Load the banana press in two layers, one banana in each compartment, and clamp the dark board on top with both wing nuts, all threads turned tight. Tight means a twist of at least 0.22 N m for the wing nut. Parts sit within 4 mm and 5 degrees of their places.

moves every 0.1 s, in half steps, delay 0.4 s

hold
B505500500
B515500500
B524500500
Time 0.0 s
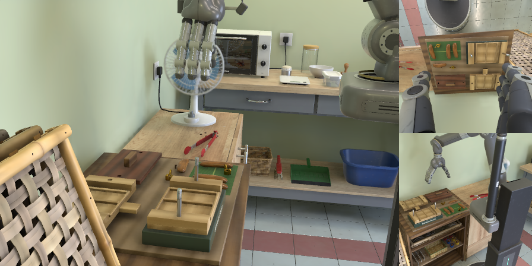C518 R504547533500600500473500404152t500408676i530590678m500590678r470590678e590441564

B523500500
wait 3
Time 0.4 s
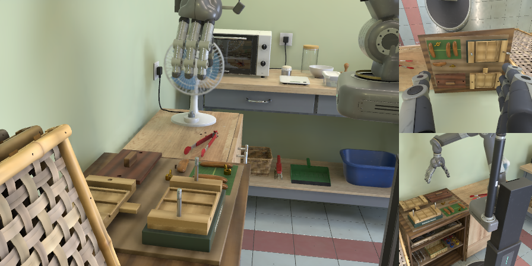C518 R500546534500600500473500404152t500408676i530590678m500590678r470590678e588441565

hold
hold
hold
hold
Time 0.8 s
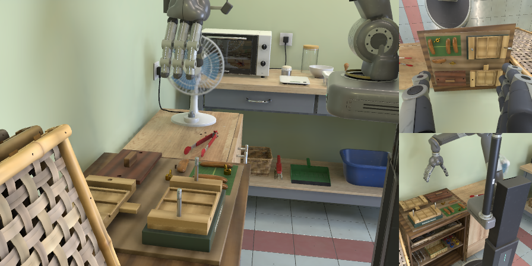C518 R496546535500600500473500404152t500408676i530590678m500590678r470590678e582441567

hold
hold
R503516503500508500500t500504500i500496500m500496500r500496500
R508534507500520500500t500512500i500488500m500488500r500488500
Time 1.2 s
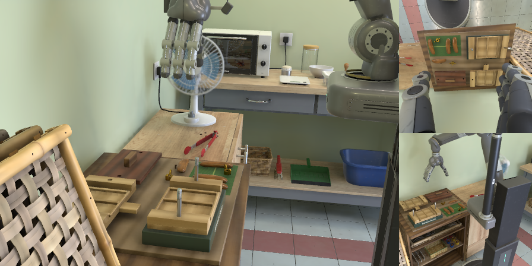C518 R496547535500600500473500404152t500408676i530590678m500590678r470590678e582441567

R513558512500534500500
R516578515498546499500t500510499i500490499m500490499r500490499
R520594518498554501500t500508499i500490499m500490499r500490499
R524602519499558502500t500507500i500491500m500491500r500491500
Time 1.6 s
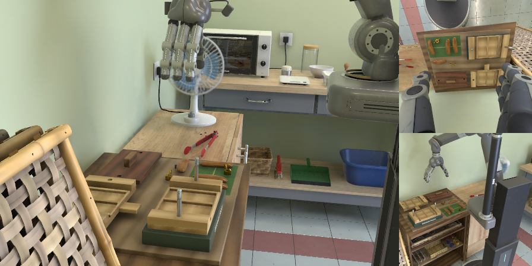C518 R496548536500600500471500404152t500409676i530589678m500589678r470589678e582441567

R524604519499560502500t500506500i500495500m500495500r500495500
R524604519499560502500t500501500i500499500m500499500r500499500
R523604521499558502500t500503501i500495500m500495500r500495500
R523604521499558502500t500500499i500499500m500499500r500499500
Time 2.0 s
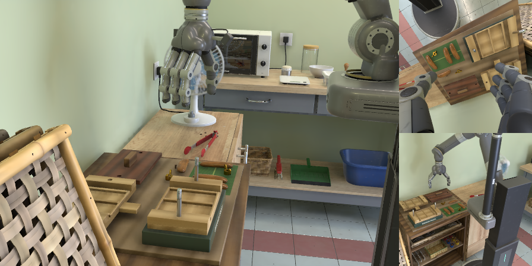C518 R500567539500600499437500423126t500423676i530572678m500572678r470572678e578443567

R524604519499560502500t500503500i500498500m500498500r500498500
R524604519499558502500t500514501i500494501m500494501r500494501
R520598518499554502500t500502500i500501500m500501500r500501500
R516588515501546502500
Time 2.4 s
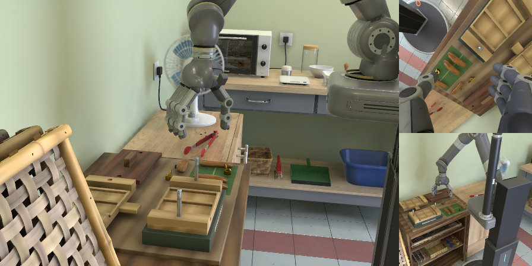C518 R504588543499600499411499454119t500426677i530569678m500569678r470569678e570447565

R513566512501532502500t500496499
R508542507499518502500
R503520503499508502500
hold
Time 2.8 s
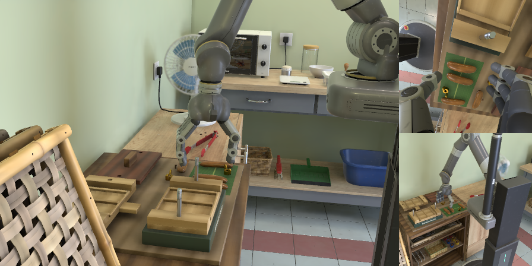C518 R509613548499600500400499501109t500433677i530565678m500565678r470565678e558456561

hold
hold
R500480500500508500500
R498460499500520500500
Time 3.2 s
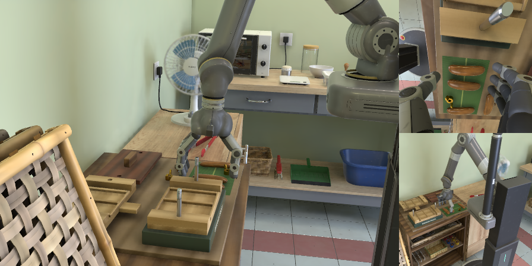C518 R511621549497600500401497513115t500430676i530568678m500568678r470568678e552462557

R494448498500546500500
R492444498500574500500
R488446497500590500500
R487450494500596500500
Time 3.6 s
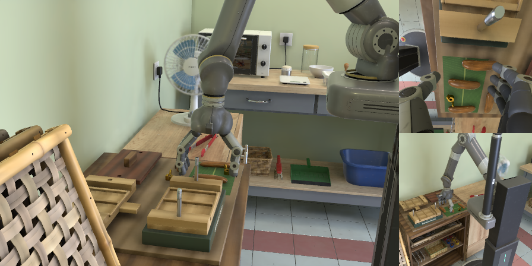C518 R511618549497600500402497518115t500430676i530568678m500568678r470568678e553460557

R487456494501598498500
R488464497501600498500
R486468498500600500500
R487470496500598500500
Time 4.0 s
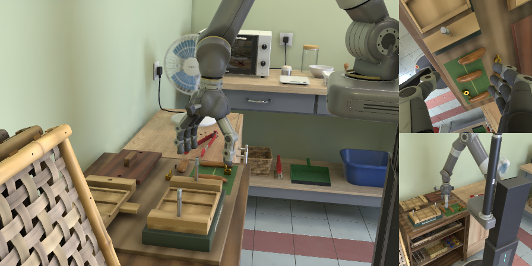C518 R509608549498600501421497562115t500430676i530568678m500568678r470568678e562454552

R487476496500598500500
R488482497500598500500
R488486499500600500500
R488490499502600501500
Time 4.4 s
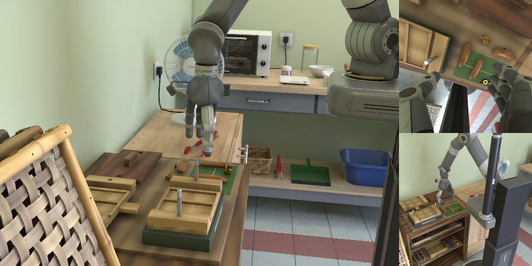C518 R506599548500600502487498599115t500430676i530568678m500568678r470568678e567452544

R488502497502598499500
R487516496500598500500
R486540498500596500500
R490564499500588500500
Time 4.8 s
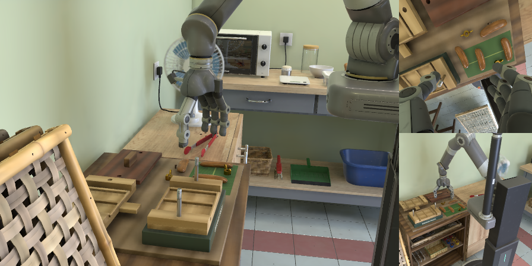C518 R503594547501600501567498574115t500430676i530568678m500568678r470568678e569453536

R492588498500562500500
R496602499499536502500
R499586502499516502500e456548495
R501556502e470530504
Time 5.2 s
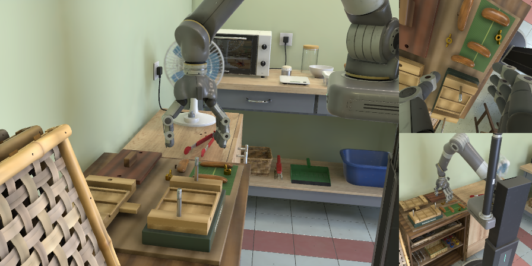C518 R501600546503600500600497509115t500430676i530568678m500568678r470568678e566460526

R502526501e486512504
Re495502503
R501500498
hold
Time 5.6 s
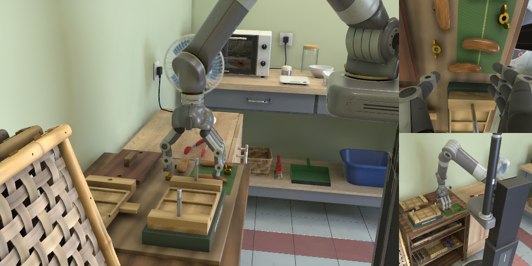C518 R500619546503600500599497484115t500430676i530568678m500568678r470568678e556473520

R500502500
R500512500
R500524500
R500532500
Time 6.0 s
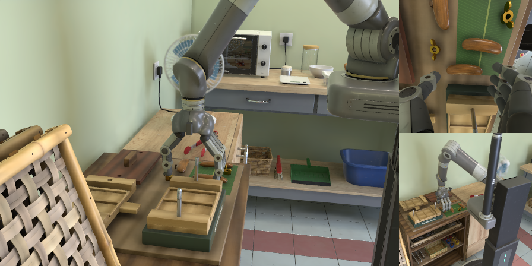C518 R500621546502600500599497485115t500430676i530568678m500568678r470568678e554474521

R500534500500498500500t500507500i500496500m500496500r500496500
R500528500t500513500i500488500m500488500r500488500
R500518500500500500500i500488500m500488500r500488500
R500508500t500499500i500501500m500501500r500501500
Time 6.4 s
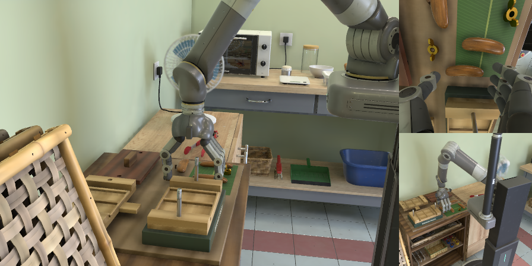C518 R500625546502600499599497485115t500430676i530568678m500568678r470568678e552476521

Rt500502500i500503500m500501500r500503500
Rt500508501i500500501m500498501r500500501
Rt500512501i500495501m500494501r500495501
R502504501
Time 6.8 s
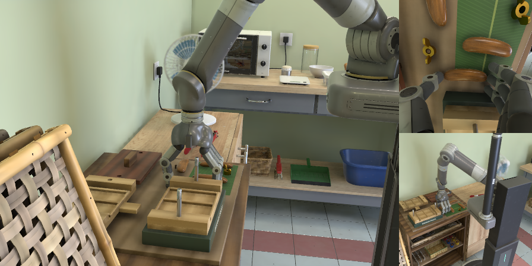C518 R500630546502600500599498485100t500438676i530558678m500561678r470558678e549480521

Rt500514500i500493500m500489500r500493500
Rt500514499i500494499m500488500r500494499
Rm500487500r500495499
Rt500514499i500495500m500486500r500496500
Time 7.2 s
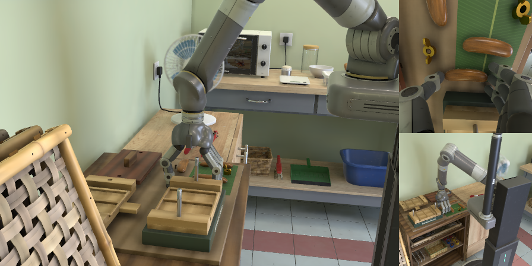C518 R499630546501600500599499485099t500440677i530558679m500562678r470558679e549480521

Rt500515499i500496500m500485500r500496500
R504500499t500514499i500496500m500484500r500496500
R502484499t500511500m500487500r500498500
R501458498501496498500t500507500i500501500m500488500r500501500
R500422492501482498500t500504500i500502500m500489500r500502500
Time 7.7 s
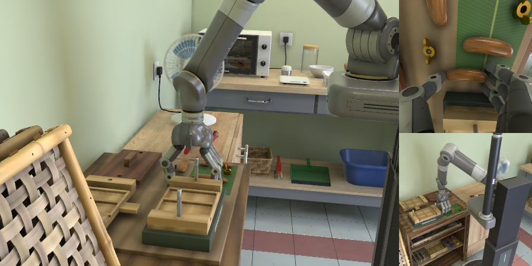C518 R499630546501600500599499485095t500443676i530552678m500561678r470552678e549480521

R503400484501464498500t500503500i500503500m500490500r500503500
R501402475500438500500t500502500i500503500m500491500r500503500
R500414465500416500500t500502500i500503500
R499432460501406498500t500502500m500492500r500502500
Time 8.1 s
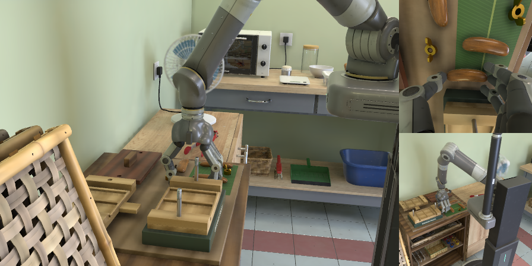C518 R500628546502600500599498486093t500445676i530548678m500561678r470549678e552477520

R501448459501402498500
R500460458500400500500t500505500i500499500m500490500r500500499
R500468458500400500500t500507500r500499500
R501474459500400500500t500509500i500498500m500489500r500498500
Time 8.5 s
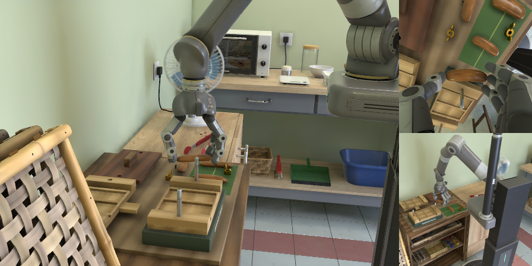C518 R500605540502600501595498531095t500443676i530552678m500561678r470552678e563463524

R501480459501402498500
R500484458501402498500t500508500m500490500
R500490458498400499500t500506500m500491500
R501496459498402499500t500505500i500501500r500501500
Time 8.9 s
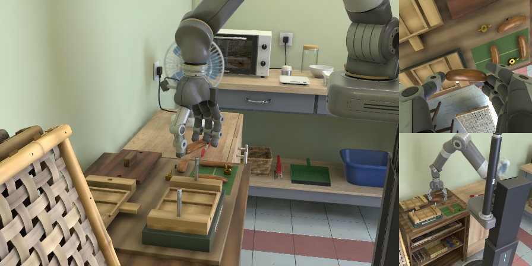C518 R500596531501600503547497588095t500442676i530552678m500560678r470552678e569456529

R501502459498402499500t500504500m500492500
R500514458500400500500t500503500i500502500r500502500
R499526460500402500500
R502548465498416499500t500504500i500501500
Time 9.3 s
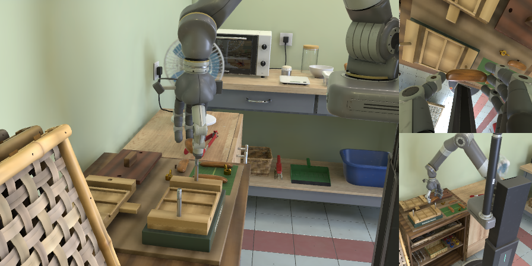C518 R500592522499600503472497596094t500443676i530551678m500560678r470551678e569454534

R501566473498434499500t500506500i500499500m500490500r500499500
R501566484500460500500t500508500i500498500r500498500
R500550494499486502500t500509500m500489500
R502526499498498501500
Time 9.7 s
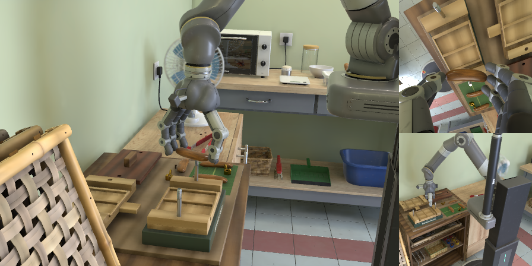C518 R500595512498600502413497550095t500442676i530552678m500560678r470552678e566455536

Rt500507500m500491500
R499500502t500506500i500501500r500501500
Rt500505500m500492500
R500502500t500504500
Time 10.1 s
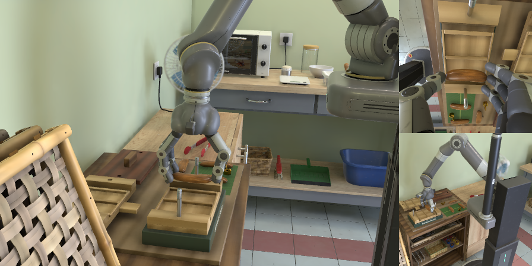C518 R500609508498600501402498519095t500442676i530551678m500560678r470551678e558462534

R499516502502500501500i500501500r500501500
R498530501
R498532499
R500524500t500504500m500494500
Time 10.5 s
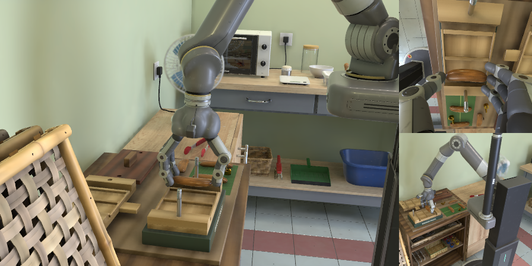C518 R500610508498600500402498519094t500443676i530551678m500560678r470551678e557463535

R501514502t500501500m500498500
R502506501t500499500m500501500
R500502500t500498500i500502500m500502500r500502500
Rt500497500i500504500m500503500r500504500
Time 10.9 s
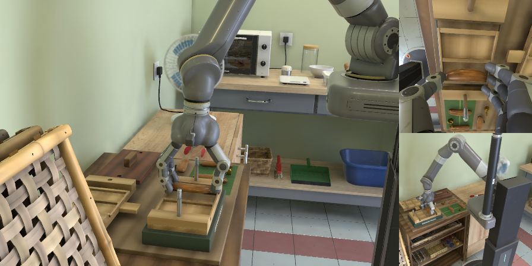C518 R500615508498600501402497519095t500442676i530552678m500560678r470552678e555466533

Rt500495500i500505500m500504500r500505500
Rt500488500i500514500m500509500r500514500
Rt500487499i500512500m500505500
Rt500488499m500501500
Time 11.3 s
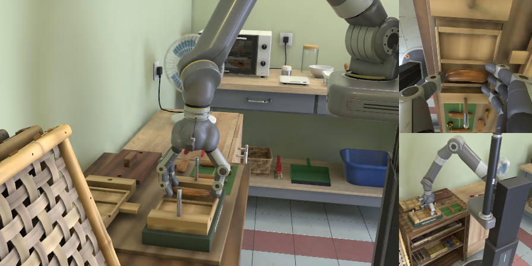C518 R500617508497600501402497519098t500441676i530552678m500562678r470552678e554467532

Rt500495499m500498500
R499496502t500501500
R502482507t500503500
R505468518t500502500i500502500m500501500r500501500
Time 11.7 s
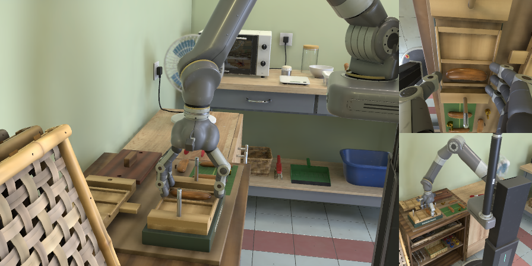C518 R500617508497600501402497519111t500434676i530562679m500568678r470562678e553467532

R512464551500502500500m500501500
R520470589500504500500i500501500
R524484611500504500500
R527496622500504500500
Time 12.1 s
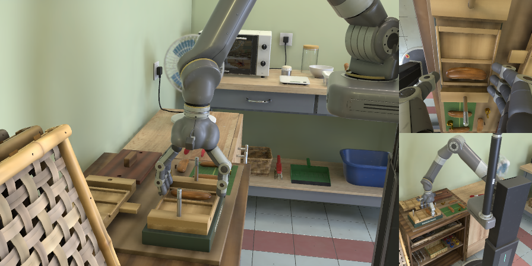C518 R500615509497600501402497519115t500429676i530567678m500568678r470567678e554466533

R527508622501506498500
R527518622
R525532614500504500500
R522540598500504500500
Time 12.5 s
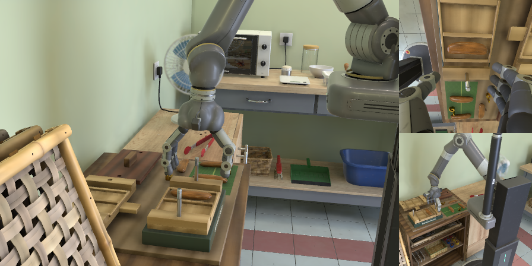C518 R504609526497600501402497521115t500430676i530568678m500568678r470567678e558458543

R513544562
R507540527
R502524507
hold
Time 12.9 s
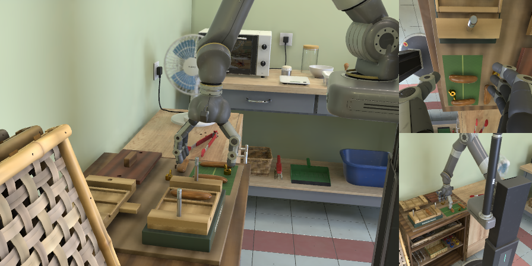C518 R510613552497600500403497524115t500430676i530568678m500568678r470567678e557456558

hold
R500512500500502500500
R501526498
R502534499
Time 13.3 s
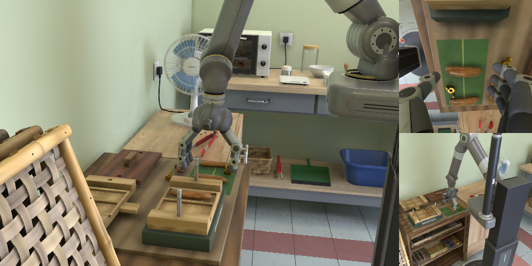C518 R512621561498600500403497525115t500430676i530568678m500568678r470567678e552461563

R500534500t500505500i500497500m500496500r500496500
R502528501t500512500i500489500m500488500r500488500
R500520500i500489500m500488500
Rt500509500i500490500m500495500r500495500
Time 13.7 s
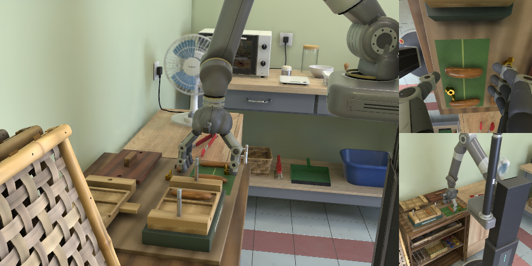C518 R512623561498600501403497526115t500430676i530568678m500568678r470567678e550463562

Rt500495501i500496500m500501500r500496500
Rt500498501i500501500m500498500r500499500
R500504500t500504501i500499500m500494500r500496500
Rt500513501i500495500m500491501r500494500
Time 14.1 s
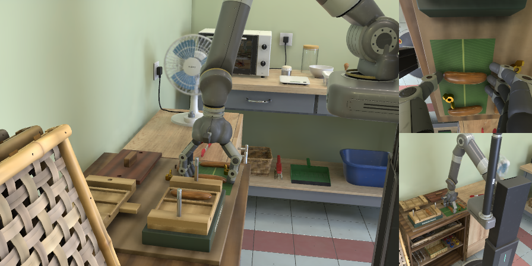C518 R512630561498600501403498526101t500437675i530560678m500560678r470558678e546467562

Rt500514501i500494500r500493500
Rt500517500i500491500m500487500r500491500
Rt500517499i500492499m500486499r500492499
Rm500485499
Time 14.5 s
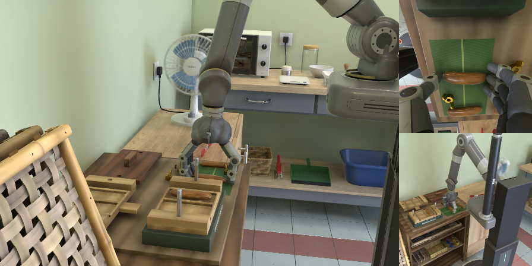C518 R512630561498600500403498526102t500435676i530556678m500560678r470556678e546468562

Rt500512500m500486500r500497500
R498500501t500506500i500501500m500489500r500501500
R498484501t500504500i500503501m500490500r500503501
R501460498t500503500
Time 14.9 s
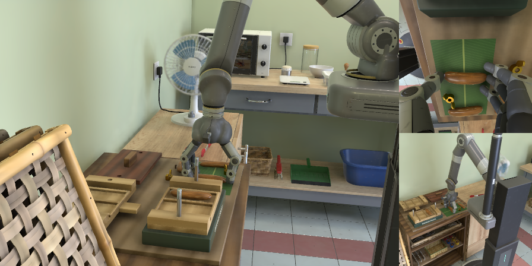C518 R512630561499600500403498526096t500440676i530547678m500559678r470546678e546468562

R500426494t500502500i500503500m500491500r500503500
R496402484t500502500m500492500
R492394464500498500500t500502500i500502500r500502500
R488396442t500502500
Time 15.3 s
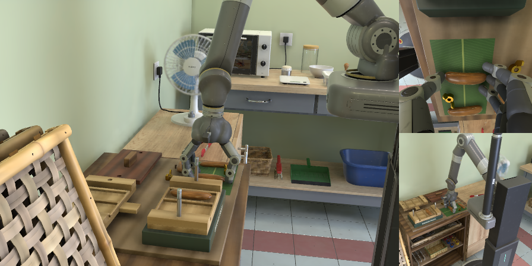C518 R512630561498600500403498526094t500441676i530546678m500559678r470544678e546467562

R480414417501498498500t500502500
R475434399501496498500i500501500m500493500r500501500
R474456388501496498500t500502500
R472472382
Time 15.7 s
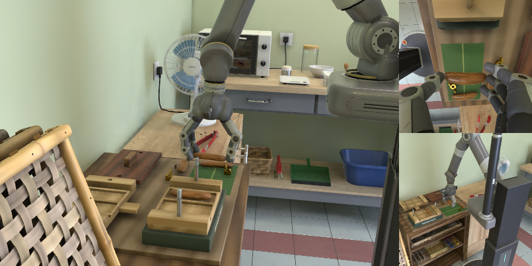C518 R511610557497600500403497525095t500439676i530549678m500558678r470547678e560454561

R473490378500496500500
R473502378
R472516380498496499500
R473530384498496499500e463546450
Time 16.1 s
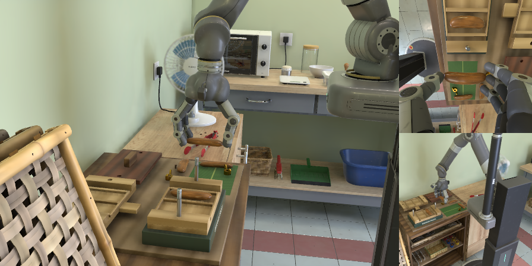C518 R506594536497600501403497523096t500438676i530550678m500558678r470548678e569449552

R477548400499496502500
R481562422
R491560454498498501500
R496546484
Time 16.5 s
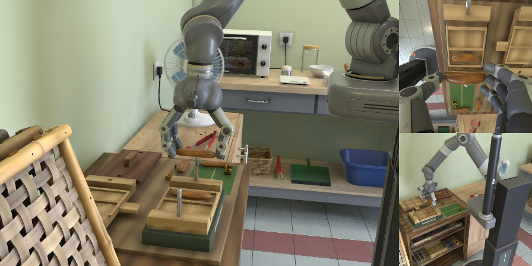C518 R500594509498600501402498521096t500438675i530550678m500558678r470549678e564455539

R500524500
hold
hold
hold
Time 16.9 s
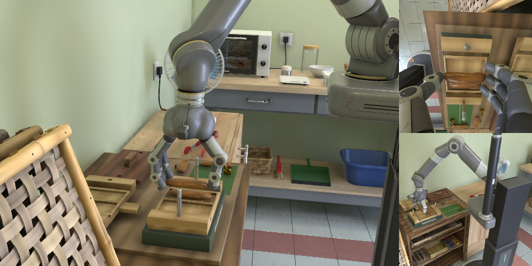C518 R496606492498600501402498519096t500438675i530550678m500558678r470549678e556467529

hold
hold
R498516501
R498532501
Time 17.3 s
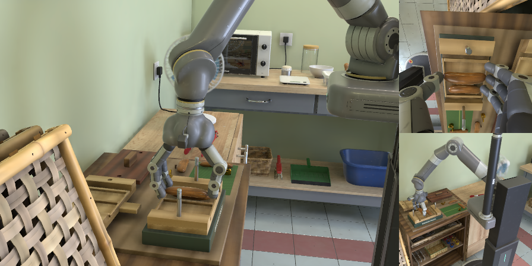C518 R496610491498600501402498519096t500438675i530550678m500558678r470549678e555468528

R499534502
R501526502t500502500m500495500
R502514501t500501500m500498500
R500504500t500499500i500501500m500501500r500501500
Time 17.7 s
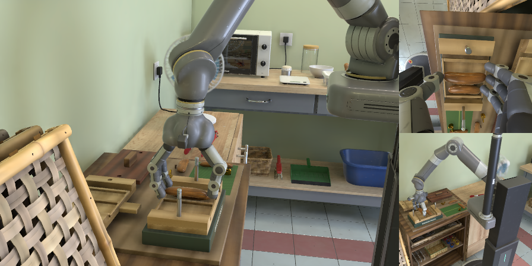C518 R496611492498600500402497519096t500438675i530550678m500558678r470549678e554469528

R500502500t500498500i500503500m500502500r500503500
R500500500500502500500t500496500i500504500m500503500r500504500
Rt500494500i500510500m500507500r500510500
Rt500492500i500515500m500509500r500516500
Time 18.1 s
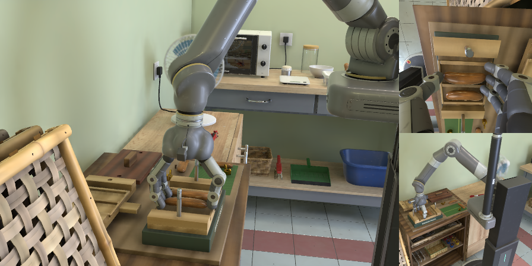C518 R496617492498600500402498519097t500438675i530550678m500558678r470549678e552473527

Rt500496500m500506500
hold
hold
hold
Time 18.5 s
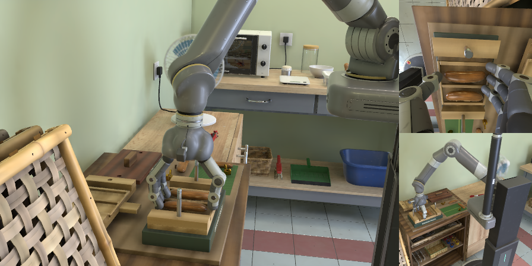C518 R496617492498600500402497519104t500434675i530555678m500561678r470553678e552473526

R493482504
R480466511t500498500i500502500m500502500r500503500
R447464526t500490500i500511500m500511500r500511500
R412472539t500481500i500513500m500513500r500517500
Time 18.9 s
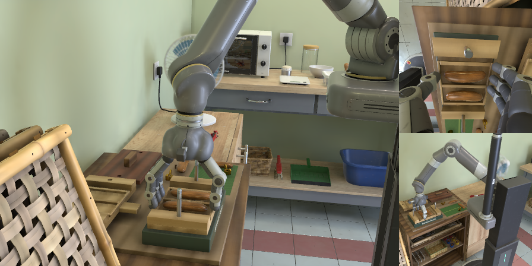C518 R496617492498600500402497519113t500431676i530567678m500567678r470566678e552473526

R390486549t500484500i500512500m500512500r500512500
R381498553i500510499m500510499r500509499
R380506555500498500500i500506500m500506500r500504500
R380512555
